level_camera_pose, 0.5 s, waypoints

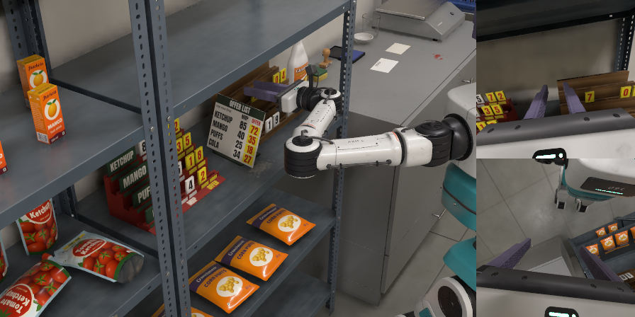R 713 694 1754, 0 100 0, -93 0 -37, 128. L 22 847 1736, -81 9 58, 58 0 82, 40. Base. Camera 1040, -1 53 85, 100 3 0
R678674689500600500407500463128 L505712684419509558558500582040 B500500500

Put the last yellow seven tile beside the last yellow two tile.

L514728710419509558558500582040
